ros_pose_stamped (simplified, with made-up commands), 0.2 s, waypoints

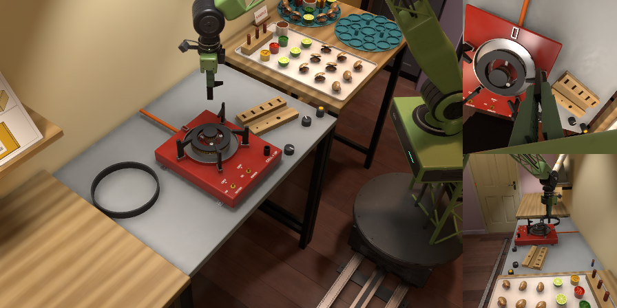R 851 44 1030, 0 0 -100, -8 -100 0, 7. Base. Camera 847 1260 1998, -3 -69 -72, -100 5 0
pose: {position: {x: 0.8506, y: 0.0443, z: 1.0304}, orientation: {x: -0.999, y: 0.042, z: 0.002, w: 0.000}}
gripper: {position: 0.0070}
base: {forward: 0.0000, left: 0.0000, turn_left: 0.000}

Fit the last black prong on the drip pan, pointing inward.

pose: {position: {x: 0.8711, y: 0.0534, z: 1.0204}, orientation: {x: -0.993, y: 0.121, z: -0.002, w: 0.000}}
gripper: {position: 0.0000}
base: {forward: 0.0000, left: -0.0002, turn_left: 0.000}
